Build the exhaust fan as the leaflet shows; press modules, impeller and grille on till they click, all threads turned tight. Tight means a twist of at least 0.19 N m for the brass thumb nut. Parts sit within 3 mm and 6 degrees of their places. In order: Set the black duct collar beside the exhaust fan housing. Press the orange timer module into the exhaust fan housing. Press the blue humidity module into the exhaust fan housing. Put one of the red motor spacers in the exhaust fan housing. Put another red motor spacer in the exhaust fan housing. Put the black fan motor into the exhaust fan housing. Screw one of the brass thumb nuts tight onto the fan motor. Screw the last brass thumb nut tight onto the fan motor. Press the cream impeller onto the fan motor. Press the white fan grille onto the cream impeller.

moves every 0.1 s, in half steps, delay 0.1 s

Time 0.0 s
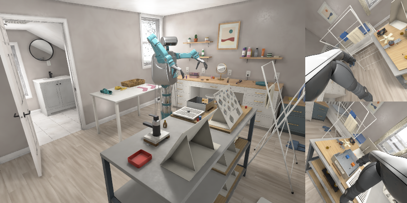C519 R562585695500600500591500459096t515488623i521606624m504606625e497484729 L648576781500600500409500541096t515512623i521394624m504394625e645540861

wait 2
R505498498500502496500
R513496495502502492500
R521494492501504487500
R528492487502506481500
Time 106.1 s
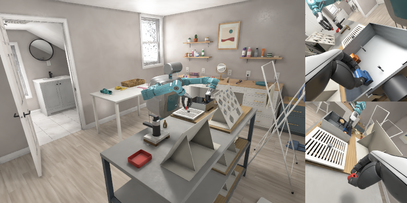C519 R564624574500600500592500540010t515531624i521557625m504555626e483599590 L638647666502600500566499575024t515473624i520434625m504434626e658609752

L500500500
hold
L500502500499500501500
L500506500497500503500
L500508500497502503500
L499506499
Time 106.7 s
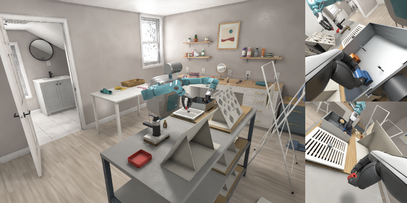C519 R564624574500600500592500540010t515531624i521557625m504555626e483599590 L638648666500600499566501575024t515473624i520434625m504434626e658610753

L499506499
L500508500
L500510500
L500512500
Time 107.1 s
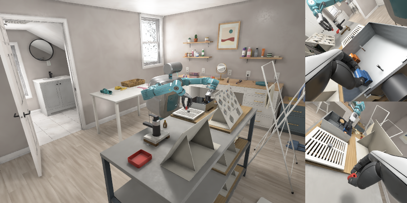C519 R564624574500600500592500540010t515531624i521557625m504555626e483599590 L638649666500600498567501574024t515474624i520434625m504434626e658611753

L500514500
L500516500
L500516500
hold
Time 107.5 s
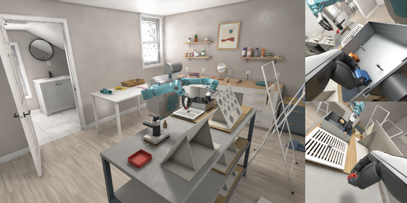C519 R564624574500600500592500540010t515531624i521557625m504555626e483599590 L638650666500600498567501574024t515474624i520435625m504435626e658611753

hold
L500516500
L500520500
L500522500
L500524500
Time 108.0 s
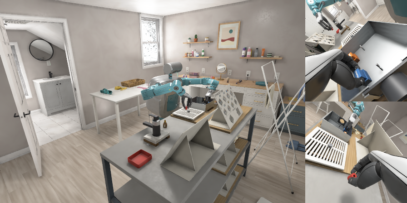C519 R564624574500600500592500540010t515531624i521557625m504555626e483599590 L638651666500600498567501574024t515474624i520435625m504435625e658612753

hold
hold
L500510500
L500500500
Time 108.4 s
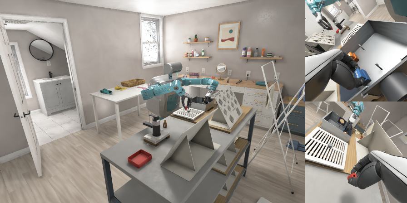C519 R564624574500600500592500540010t515531624i521557625m504555626e483599590 L638651666500600498567501574024t515474624i520435625m504435625e658612753

L500498500
L500496500
L500496500
L500496500
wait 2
R508490514500508500500 L500498500t501488497i500508498m500505498
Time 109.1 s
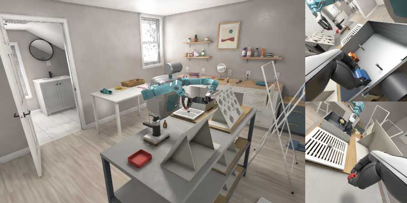C519 R564624574500600500592500540010t515531624i521557625m504555626e483599590 L638651666500600498567501574024t515474624i520435625m504435626e658612753

R517482533500516500500 L500500500t500501500i500501500m500501500
R534484564500530500500 Li500499500m500499500
R547492590500542500500e493482504 L500498500t500501500i500498500m500498500
R556498606501550499500t501509498i499493497m500498499 L501488501t500501500i500498500m500497500
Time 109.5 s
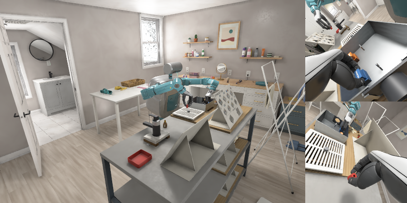C519 R569622583500600500597500525010t515531624i521557625m504555626e482597590 L638651666500600498567501574028t515476624i521433625m504433626e657612753

R559502612501552499500i499492497 L501474501t500502500i500497500m500497500
R559506614503554500500t502510497 L504454502500498500500t500506500i500494500m500493500
R560506613504554499500e573452503 L514438503t500504500m500494499
R560508613503554497500t501510497e593444510 L542430510500494500500
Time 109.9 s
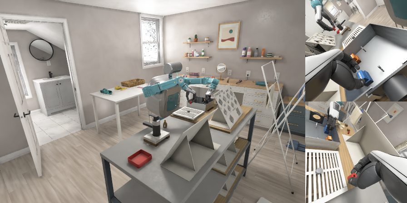C519 R582622606500600500599500487009t516531624i521556625m504555625e492589590 L639644666500600498566501575036t515479624i521429625m504428626e657608753

R560512613503554497500e611438520 L570434517500490500500
R560516613503554497500 L597448523500486500500
R559522612503554497500 L608464526503484500500e498480504
R558528607501554499500 L611476526503484500500e499482496
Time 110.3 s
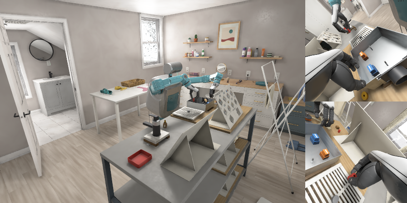C519 R595625630501600501587500451009t516532624i521557625m504555625e518577597 L655631670500600498560501580040t515481624i521426625m504425625e657603754

R555534601501550499500 L609486525501484499500e499488490
R547542590500542497500 L595494521501486499500e499492484
R537550572500534497500 L576498517501490499500e499492482
R525554548501524499500 L552500512501492499500
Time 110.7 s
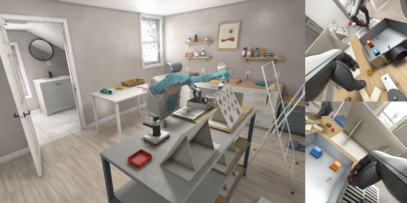C519 R606633650503600501566499425009t516532624i521557625m504555625e544573614 L676628675499600499552501586040t515481624i521426625m504425625e657601751

R516550529501514499500 L534500507
R508540514501506499500 L517500504
R503526506t500508498
R499514501t499506499i500494498
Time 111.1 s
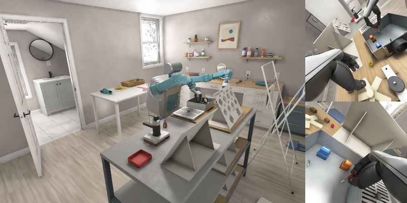C519 R609642655503600501559499419009t516532624i521557625m504555625e551577617 L682628676499600500549501587040t515481624i521426625m504425625e657601749

R499506501500500500500
hold
Rt501507498m501499500
hold
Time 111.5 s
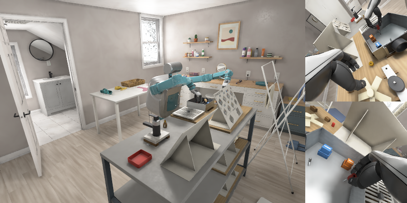C519 R609644655503600501558499419010t515531625i521556625m504555625e551577618 L682628676500600500549500587040t515481624i521426625m504425625e657601749

R501500499
R504504496501502499500
R506506495
R503506497
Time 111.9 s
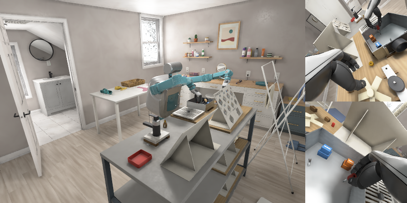C519 R609644655504600502558499418010t515531624i521556625m505555626e551578617 L682628676500600500549500587040t515481624i521426625m504425625e657601749

R500508500
R500512500
R500516500
R500524500
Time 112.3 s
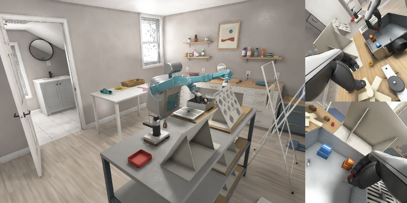C519 R610646655504600502558499418010t515531624i521556625m505555626e552579617 L682628676500600500549500587040t515481624i521426625m504425625e657601749

R500530500
R500532500
R500530500
R500526500
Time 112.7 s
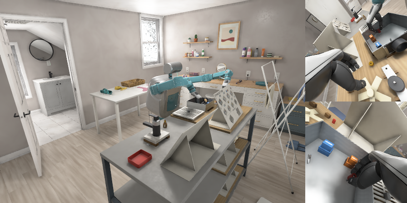C519 R610652655504600502558499418010t515531624i521556625m505555626e554583617 L682628676500600500549500587040t515481624i521426625m504425625e657601749

R500520500
R500512500
R500506500
hold
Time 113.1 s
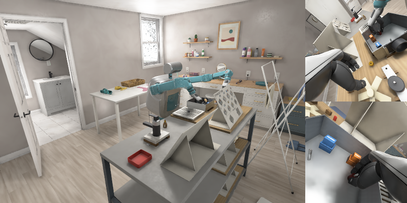C519 R610656655504600502558499418010t515531624i521556625m505555626e554585617 L682628676500600500549500587040t515481624i521426625m504425625e657601749

R500502500
Re499492501
hold
hold
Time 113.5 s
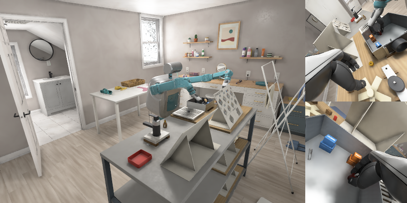C519 R610656655504600502558499418010t515531624i521556625m505555626e554584617 L682628676500600500549500587040t515481624i521426625m504425625e657601749

R500500500t501505499i499496499 L505500487500486500500t500499500i500501500m500502500
Rt500502500i500499500m500499500 L510500475500472500500
R500500500t500499500i500501500m500501500 L517502460500452500500
R500498500t500499500m500502500 L522504447500436500500
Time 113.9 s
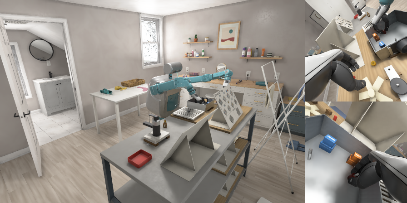C519 R610656655504600502558499418011t516530625i521557626m505555626e554584617 L684628673500600500537500593038t515480624i521427625m504427625e657601749

R500488500t500498500i500502500m500503500 L522508439500428500500e499488490
R499472499t500498500i500502500m500503500 L524512435499424499500e498482483
R497448497499498499500t500495500i500508500m500507500 L525516436499422499500
R496428490500494500500t500494500i500509500m500511500 L525522436499422499500
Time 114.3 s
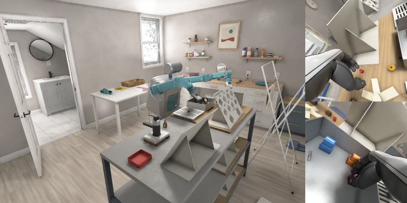C519 R609652655504600502558499419016t515528625i521559626m505558626e552580617 L688630660499600501485499599038t515480624i521427625m504427625e656598745

R491408473500484500500t500497500m500509500 L524534435499422499500
R485398454500472500500t500500499 L524548437499426499500
R476404432499458501500t500502500 L518562448499440499500
R468416412500446503500e376496424 L514570462499456499500e492516450
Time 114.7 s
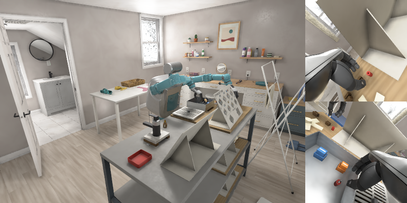C519 R607632648504600502570498428028t515525624i521568626m505568626e537574607 L693638647499600500437500577038t515480624i521427625m504427625e655598733

R465434397500436503500 L511562479499474499500e496516471
R461450389499430501500 L503542492
R458466384497428503500 L500522500500498500500
R458474381496426501500 L501508501
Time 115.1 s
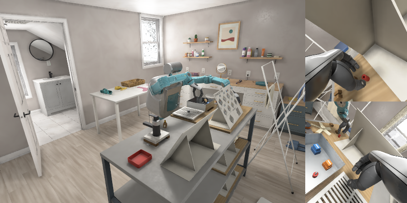C519 R599619626501600503594499467027t515526625i521568626m505568626e510582593 L694649643500600499425500566038t515480624i521427625m504427625e654601729

R458484381496426501500
R460492385496428501500
R466498401497436500500
R472502420497448500500e493520495
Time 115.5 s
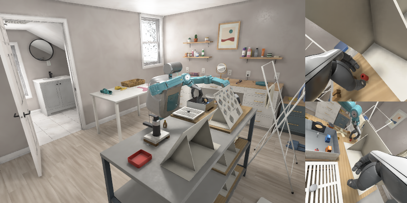C519 R590616602500600501598500518027t515526625i521568626m505568626e499593589 L695650643500600499425500566038t515480624i521427625m504427625e654601729

R482512448497466500500
R490518471497482500500
R495516488499492501500
hold
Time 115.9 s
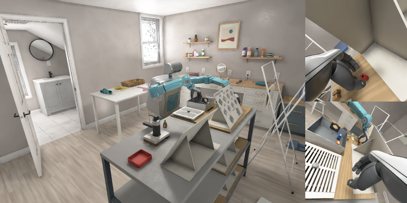C519 R586619592500600500592499539027t515526625i521568626m505568626e499595589 L695650643500600499425500566038t515480624i521427625m504427625e654601729

R501500501
hold
hold
L499508499501500499500t500496500i500505500m500504500
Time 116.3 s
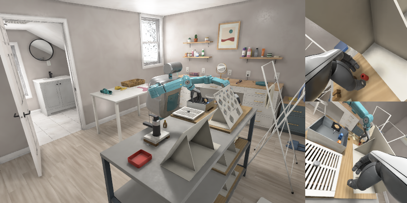C519 R587619592500600500592500539027t515526625i521568626m505568626e499595589 L695650643499600499425500566038t515480624i521427625m504427625e654601729

L499518499
L500528500t500496500i500505500m500504500
L500530500t500496500i500505500m500504500
L500524500t500496500i501505500m500504500
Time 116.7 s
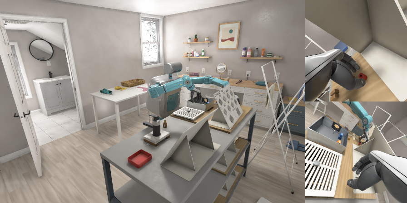C519 R587619592500600500592500539027t515526625i521568626m505568626e499595589 L695654643500600500425500566029t515476624i521432625m504431625e654604729

L500514500t500496500i501505500m500504500
L500508500t500496500i500506500m500504500
Lt500496500i500506500m500504500
Lt500496500i500506500m500504500
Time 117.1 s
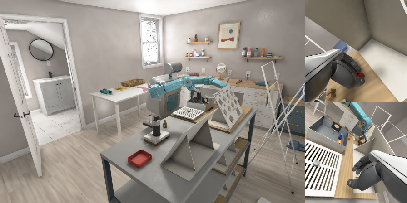C519 R587619592500600500592500539027t515526625i521568626m505568626e499595589 L695657643500600500425500566019t516472624i521439626m504436625e654605729

Lt499496500i500506500m500504500
Lt499500500i500501499m500505500
Lt500501500m500505500
Li500500499m500505500
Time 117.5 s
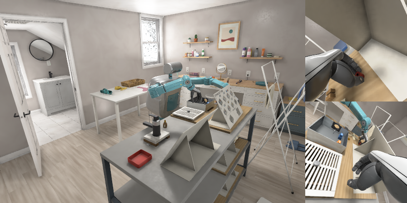C519 R587619592500600500592500539027t515526625i521568626m505568626e499595589 L695657643500600500425500566014t515470625i521442626m504441625e654605729

Lm500505500
Lt500495499i500501500m500500499
L500498500t500490498i499503499m500500499
L500492500t500491498
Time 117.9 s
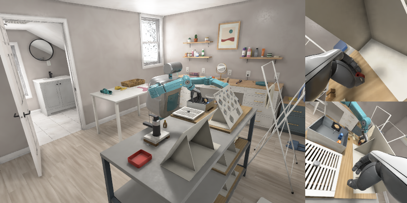C519 R587619592500600500592500539027t515526625i521568626m505568626e499595589 L695657643500600500425500566013t515471625i521442625m504444625e654605729

L500484500t500495499
L500472500t500495499i500504499m500503499
L500462500t500494498i500505498
L500458500
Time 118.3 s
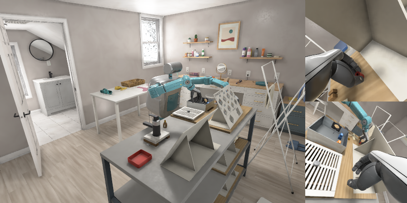C519 R587619592500600500592500539027t515526625i521568626m505568626e499595589 L695652643500600500425500566011t515469624i521442625m504443625e654602729

L500462500
L500478500
hold
hold
